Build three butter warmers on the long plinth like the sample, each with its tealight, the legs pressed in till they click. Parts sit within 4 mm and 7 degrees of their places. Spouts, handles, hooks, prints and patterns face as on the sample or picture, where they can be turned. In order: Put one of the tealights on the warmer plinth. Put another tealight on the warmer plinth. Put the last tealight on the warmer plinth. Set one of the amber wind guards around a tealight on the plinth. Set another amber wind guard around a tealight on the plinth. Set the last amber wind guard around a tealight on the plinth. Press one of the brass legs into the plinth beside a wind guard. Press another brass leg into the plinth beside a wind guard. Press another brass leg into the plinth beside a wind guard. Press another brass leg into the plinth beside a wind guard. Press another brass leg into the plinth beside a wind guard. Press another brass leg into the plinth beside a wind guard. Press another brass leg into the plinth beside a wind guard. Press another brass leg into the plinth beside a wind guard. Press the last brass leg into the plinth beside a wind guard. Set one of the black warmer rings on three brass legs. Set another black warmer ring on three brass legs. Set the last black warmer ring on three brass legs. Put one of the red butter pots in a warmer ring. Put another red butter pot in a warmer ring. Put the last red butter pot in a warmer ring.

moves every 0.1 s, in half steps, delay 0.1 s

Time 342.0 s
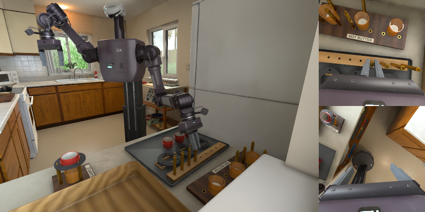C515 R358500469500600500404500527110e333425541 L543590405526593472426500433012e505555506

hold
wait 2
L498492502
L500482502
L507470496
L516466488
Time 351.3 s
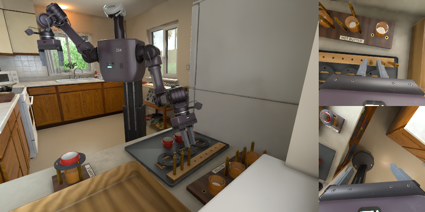C515 R358500469500600500404500527110e333425541 L534584398524593472425500434026e506555500

L500534502
L500520502
L500508502
hold
hold
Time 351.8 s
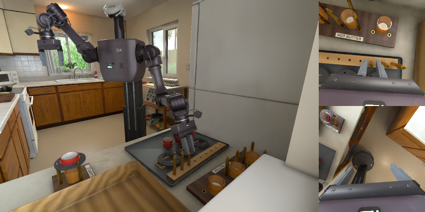C515 R358500469500600500404500527110e333425541 L535591397524593472425500434012e507554501

hold
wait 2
L498486502
L500474502
L505468493
L512464481
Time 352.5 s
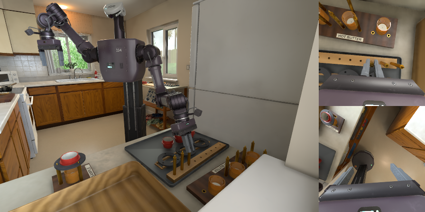C515 R358500469500600500404500527110e333425541 L535587397524593472424500434011e507554500

L526460459
L535458439
L543458427500502500500
L546460422
L546462422498502498500
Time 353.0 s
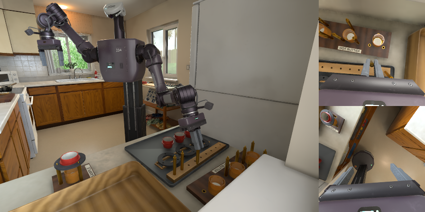C515 R358500468500600500404500527110e333425541 L543577381524593472424500435011e511547480

L544464424498502498500
L538472432
L532484441498502500500
L526498453
L522512460
